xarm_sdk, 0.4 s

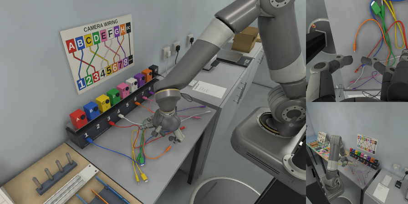R 372 301 937, 6 -14 -99, 98 20 3, 20, tips 0 -23 158, 30 124 157, 0 21 160, -30 125 157. Base. Camera 1 725 1558, 59 -54 -60, -67 -75 1
arm.set_servo_cartesian([372.3, 301.3, 937.2, 178.1, 8.5, 101.0])
arm.set_gripper_position(114)
arm.move_thumb(0.0, -23.0, 158.0)
arm.move_index(30.3, 124.4, 157.3)
arm.move_middle(0.0, 20.7, 160.1)
arm.move_ring(-30.3, 124.8, 156.6)
base.move(0.0, 0.0, 0.0)

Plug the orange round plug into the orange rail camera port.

arm.set_servo_cartesian([365.4, 303.7, 897.4, 178.2, 8.2, 99.8])
arm.move_thumb(0.0, -23.5, 158.0)
arm.move_index(30.3, 124.7, 157.0)
arm.move_middle(0.0, 21.2, 159.8)
base.move(0.2, 0.0, 0.0)
